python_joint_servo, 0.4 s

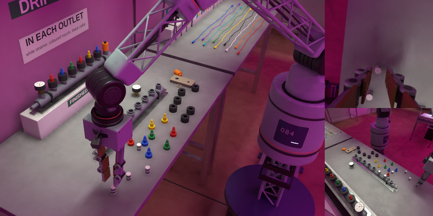R joints 31 50 80 0 50 -31, 813 -472 82, 0 0 -100, 0 -100 0, 32. Torso joints 132. Base. Camera 1437 -3 919, -73 -35 -59, -46 89 4
arm.servo_j([0.543, 0.876, 1.401, 0.002, 0.867, -0.546])
arm.gripper.move(0.032)
torso.move(0.132)
base.move(0.000, 0.000, 0.000)

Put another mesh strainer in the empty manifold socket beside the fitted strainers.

arm.servo_j([0.544, 0.882, 1.409, 0.004, 0.851, -0.549])
